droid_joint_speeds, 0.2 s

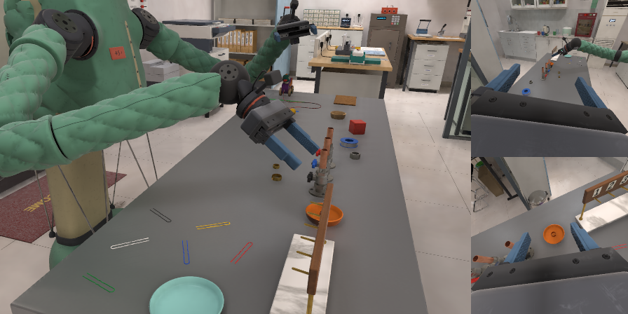R joints 44 63 -36 108 -147 68 50, 877 -524 122, 80 -21 -56, -25 -97 0, 80. L joints 47 42 -28 116 103 -46 142, 749 102 294, 29 -96 -7, -94 -27 -21, 110. Torso joints 532. Camera 950 -1197 387, -27 88 -38, 95 30 2

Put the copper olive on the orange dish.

done
